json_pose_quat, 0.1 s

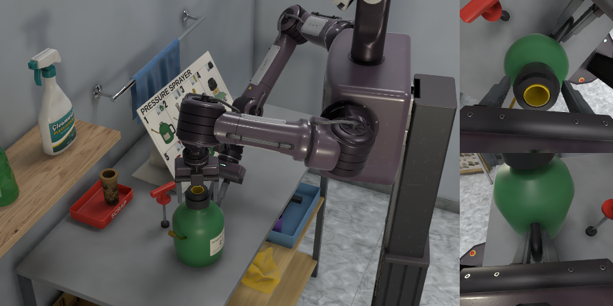R 422 -76 889, 18 72 -67, 97 -24 0, 16. L 445 15 977, -1 0 -100, -97 -26 1, 82. Base. Camera 77 1443 2220, 16 -79 -60, -98 -20 1
{"right": {"position": [0.422, -0.076, 0.889], "rotation": [0.253, -0.720, -0.562, -0.320], "gripper": 0.016}, "left": {"position": [0.445, 0.015, 0.977], "rotation": [0.003, 0.793, -0.610, -0.002], "gripper": 0.082}, "base": [0.000, 0.000, 0.000]}

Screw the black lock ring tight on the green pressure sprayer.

{"right": {"position": [0.424, -0.076, 0.889], "rotation": [0.252, -0.718, -0.564, -0.321], "gripper": 0.000}, "left": {"position": [0.445, 0.015, 0.978], "rotation": [-0.001, 0.912, -0.410, -0.003]}}
